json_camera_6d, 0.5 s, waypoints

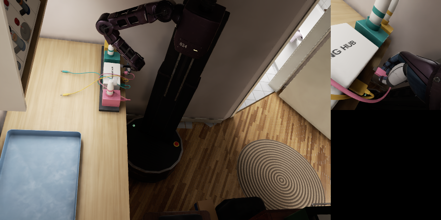R -226 -229 1716, -33 58 75, -8 -81 59, 13, tips 13 26 104, 20 52 105, 5 52 105, -9 36 47, -18 35 43. Base. Camera 1290, 24 -59 -77
{"arm": {"position": [-0.226, -0.229, 1.716], "rotation": [-0.942, -0.134, -0.306, -0.076, -0.806, 0.587], "gripper": 0.013, "thumb": [0.013, 0.026, 0.104], "index": [0.020, 0.052, 0.105], "middle": [0.005, 0.052, 0.105], "ring": [-0.009, 0.036, 0.047], "little": [-0.018, 0.035, 0.043]}, "base": [0.000, 0.000, 0.000]}

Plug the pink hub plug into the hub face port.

{"arm": {"position": [-0.234, -0.232, 1.715], "rotation": [-0.943, -0.131, -0.304, -0.070, -0.819, 0.570], "gripper": 0.001, "thumb": [0.014, 0.039, 0.100], "index": [0.019, 0.045, 0.103], "middle": [0.005, 0.046, 0.102], "ring": [-0.009, 0.036, 0.047], "little": [-0.018, 0.035, 0.043]}, "base": [0.000, 0.000, 0.000]}
